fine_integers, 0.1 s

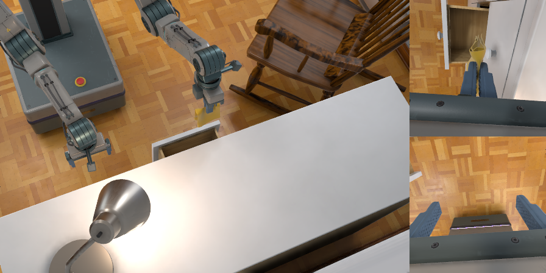R 692 -22 660, 0 0 -100, 0 -100 0, 110. L 748 352 868, 21 0 -98, 98 0 21, 4. Camera 1299 -22 2216, -32 22 -92, 39 92 9
69214,-2182,66005,31401,-27,-39,11000,74808,35232,86816,21121,21081,2254,356

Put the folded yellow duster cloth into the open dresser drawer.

69215,-2219,65852,31410,-26,-22,11000,74835,35210,86533,21114,21089,2234,54
